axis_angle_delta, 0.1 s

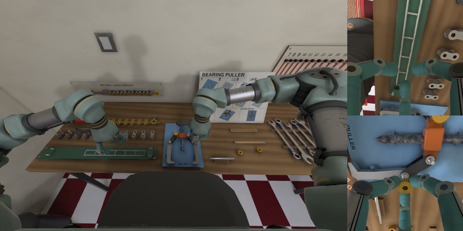R 432 -111 72, 0 0 -100, 86 -50 0, 18, tips 0 -17 146, 14 8 146, -16 9 146. L 382 263 100, 0 0 -100, 79 62 0, 24, tips 0 20 133, 17 -10 133, -17 -10 133. Base. Head 0 46. Camera 121 1 566, 69 0 -73, 0 -100 0

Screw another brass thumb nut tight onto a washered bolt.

right position: 0.1 0.1 -0.3; rotation: -1.00 0.09 0.01 0.5; gripper: 0.4; thumb: 0.0 1.4 -0.7; index: -2.0 -1.1 -1.2; middle: 2.1 -1.1 -1.2
left rotation: 0.98 -0.20 0.02 0.1; gripper: 2.4; thumb: 0.0 0.0 0.0; index: 0.0 0.0 0.0; middle: 0.0 0.0 0.0
base: 0.0 0.0 0.0
